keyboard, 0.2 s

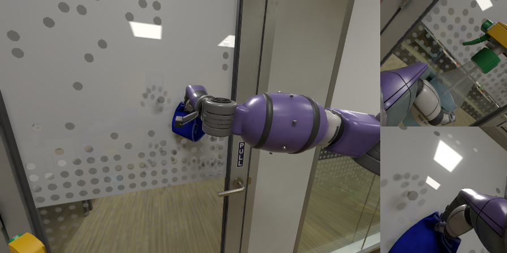R -8 24 479, -22 42 88, -11 -91 41, 0, tips 23 38 124, 22 55 127, 5 46 125, -12 47 122. L -300 443 190, 84 14 53, 53 0 -85, 61, tips 15 -11 124, 20 -88 127, 4 -86 125, -13 -88 121. Base. Head -12 12. Camera 645, 0 21 98, 100 0 0

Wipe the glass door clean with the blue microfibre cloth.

R> a1 w6 L> x15
